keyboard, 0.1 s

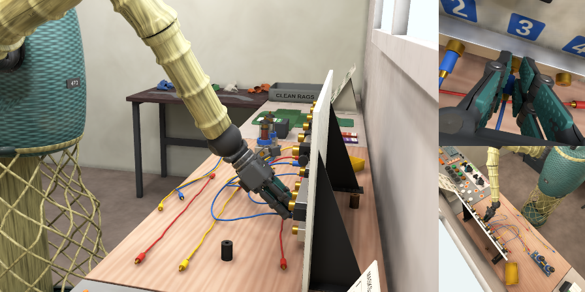R 173 446 1030, 69 70 -19, -26 0 -97, 13. Camera 527, 0 27 96, 100 0 0

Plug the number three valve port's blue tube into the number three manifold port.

> d4 s1 x13
